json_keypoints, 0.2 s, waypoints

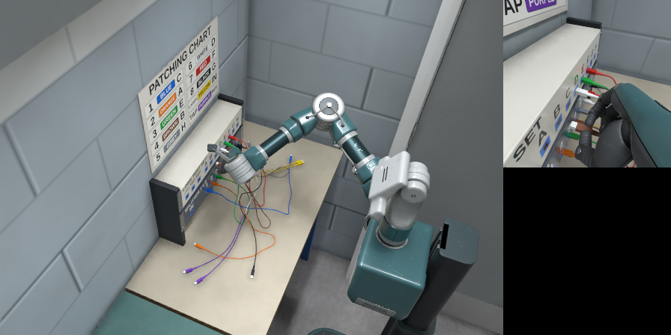R 624 -206 212, 53 -7 -84, -1 -100 8, 0, tips 18 35 106, 19 56 108, 7 45 63, -10 43 56, -22 42 51. Base. Camera 146 774 1345, 25 -65 -72, -92 -39 4
{"arm": {"points": [560.0, -197.9, 313.0, 623.9, -196.4, 211.0, 623.7, -216.5, 212.5], "thumb": [18.3, 35.3, 106.0], "index": [18.6, 56.1, 108.1], "middle": [6.6, 44.8, 62.7], "ring": [-10.2, 43.3, 55.9], "little": [-22.1, 42.2, 50.9]}, "base": [0.0, 0.0, 0.000]}

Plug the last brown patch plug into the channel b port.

{"arm": {"points": [562.5, -200.1, 311.6, 626.5, -196.9, 209.6, 625.8, -217.1, 210.5], "thumb": [18.3, 41.6, 102.9], "index": [19.5, 49.8, 104.2], "ring": [-10.7, 43.7, 55.3], "little": [-21.4, 41.3, 51.3]}}
